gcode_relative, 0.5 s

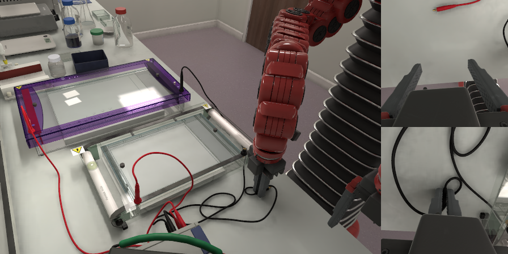R 599 118 15, -9 0 -100, -3 -100 0, 7. L 621 349 148, 0 0 -100, 0 -100 0, 80. Camera 1010 407 589, -43 -65 -63, -86 52 5

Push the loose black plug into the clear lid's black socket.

T1 G91 G1 X-0.2 Y0.0 Z23.7 A0.0 B0.0 C0.0 S0.0
T2 G91 G1 X0.0 Y0.2 Z-0.1
